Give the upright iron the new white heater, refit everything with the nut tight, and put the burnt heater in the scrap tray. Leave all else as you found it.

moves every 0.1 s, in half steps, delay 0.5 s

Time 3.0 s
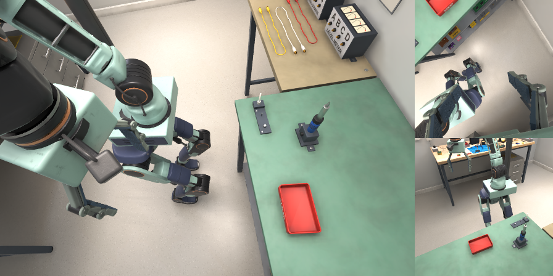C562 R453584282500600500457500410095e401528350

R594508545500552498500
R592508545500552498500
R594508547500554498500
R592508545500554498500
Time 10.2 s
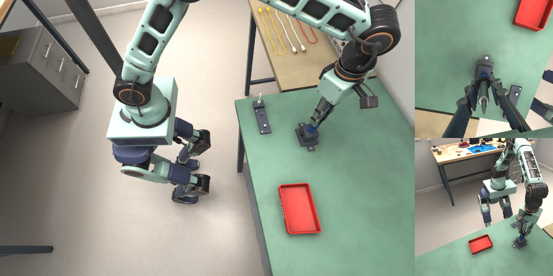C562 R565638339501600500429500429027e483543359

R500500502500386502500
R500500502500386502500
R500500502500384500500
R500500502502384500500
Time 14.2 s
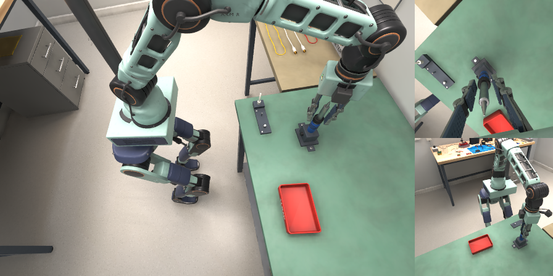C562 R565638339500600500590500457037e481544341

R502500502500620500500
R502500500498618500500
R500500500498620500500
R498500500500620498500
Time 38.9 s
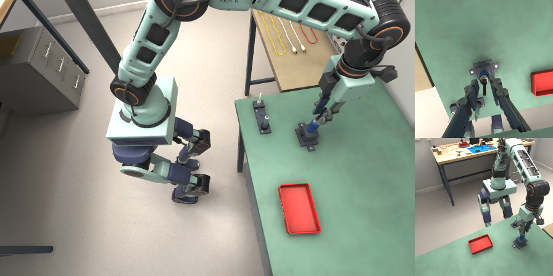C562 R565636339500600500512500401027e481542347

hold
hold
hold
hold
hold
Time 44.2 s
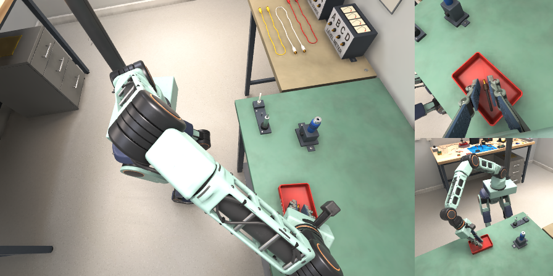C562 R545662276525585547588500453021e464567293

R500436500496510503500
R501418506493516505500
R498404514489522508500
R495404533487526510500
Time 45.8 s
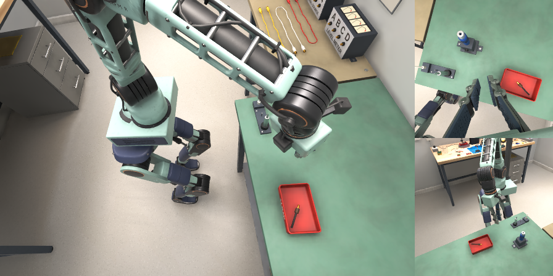C562 R538627315522597513553500415021e449528341

R481500606496528517500
R483500604498528516500
R485506601498526514500
R484522597499518510500
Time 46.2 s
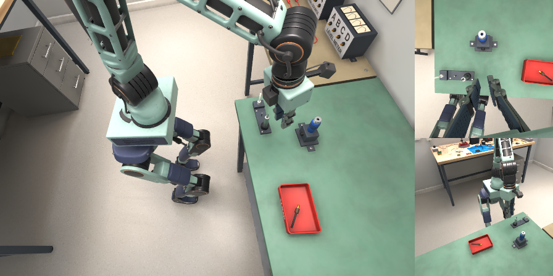C562 R534627335515599505537500407021e446526350

R485540589501510506500
R491554560
R495560533
R498548514
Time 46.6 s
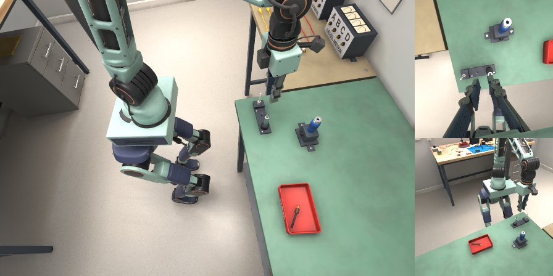C562 R530628360502600500516499401021e447526356

R499530506
R500514500
hold
hold
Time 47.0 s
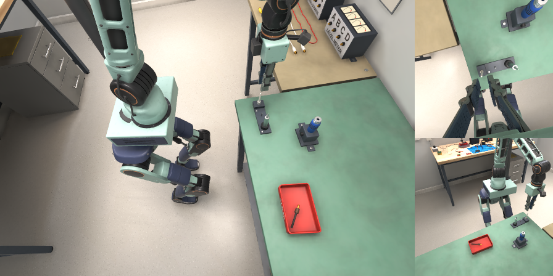C562 R527639374500600499511499401021e452527357

hold
R498506500
R498516500
R500532498
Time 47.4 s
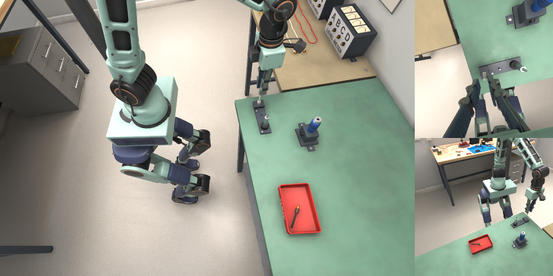C562 R527643375500600500511500401021e454528357

R500546498e526510486
R500552500
R500550500
R500536500
R500522500
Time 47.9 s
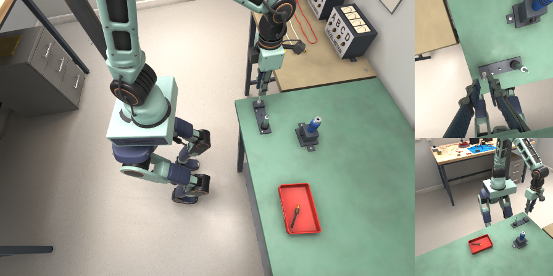C562 R527644375500600500511500401021e455528357

R500510500
hold
hold
R500500500500500500479
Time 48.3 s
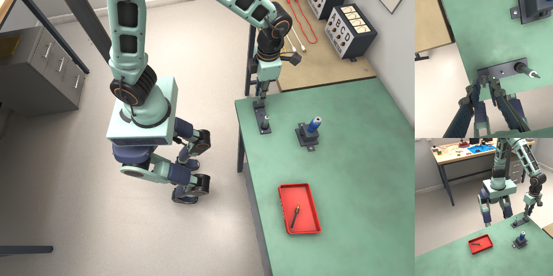C562 R527655375500600500511500401021e462530354

hold
hold
hold
hold
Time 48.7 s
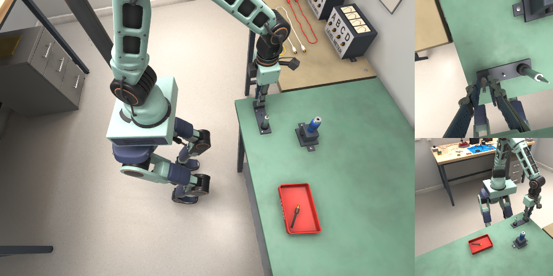C562 R527658375500600500511500401021e463531354

hold
hold
hold
R500490500
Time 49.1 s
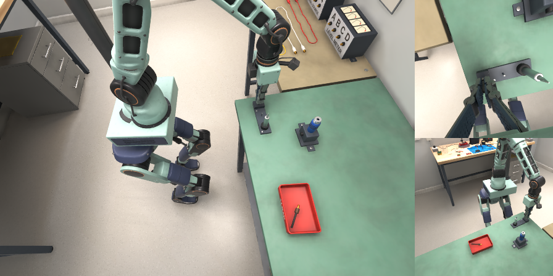C562 R527658375500600500511500401005e463531354

R500476500
R500456500
R500436500
R500416500
R504404497
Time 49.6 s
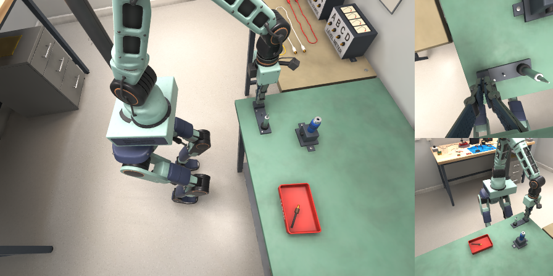C562 R527658375500600500511500401004e463531354

R512402488
R525406476
R542422457
R558444443
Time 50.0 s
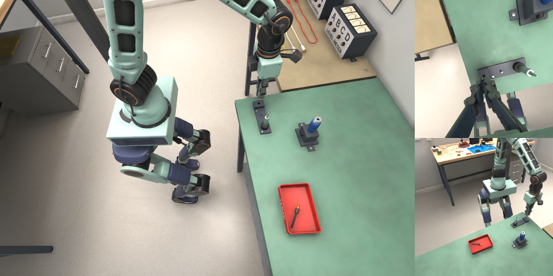C562 R527646375500600500511500401004e455528356

R571468433
R574488428
R576500426
R576502426
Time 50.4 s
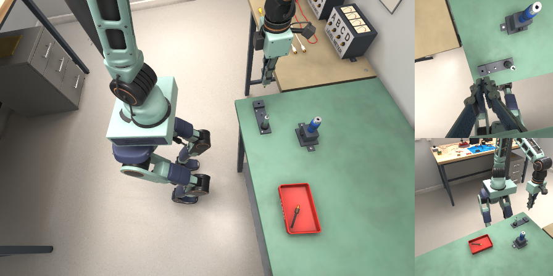C562 R531625371500600500512500401004e450526357

R574506426
R573512431e561542461
R555530447
R535544465
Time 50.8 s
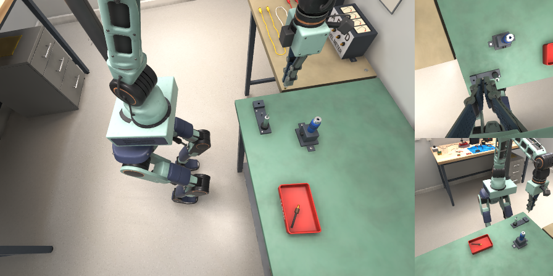C562 R546619357499600501512501401004e463531350

R518540483
R507526495
R500512500
hold
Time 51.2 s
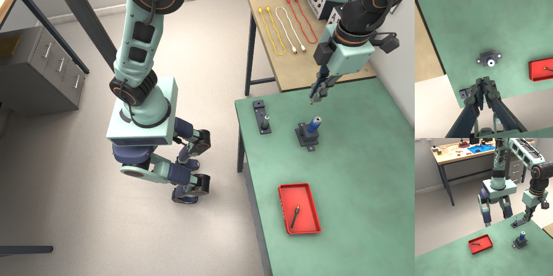C562 R560620344499600501512501401004e474538344

hold
hold
R500502500
R500506502
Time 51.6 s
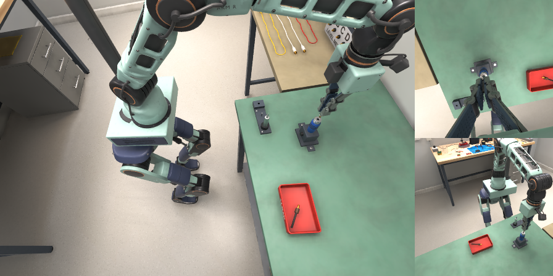C562 R565628339500600500512500401004e479543341

R498508502
R498510500
R500508500
R500510500
R500510500
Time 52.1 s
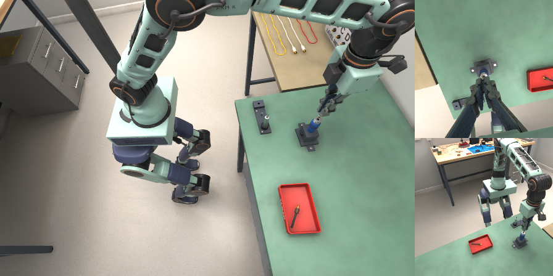C562 R565628339500600500512500401004e479543341

R500510502
R500510502
R500510502
R500508502
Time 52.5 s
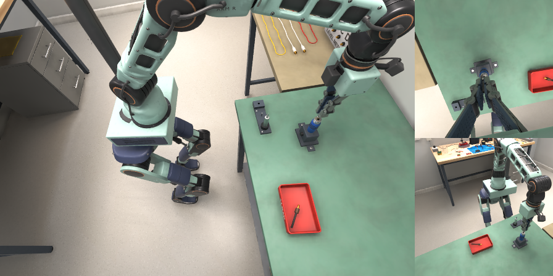C562 R565630339500600500512500401004e479543341

R500500500
R500500502
hold
hold
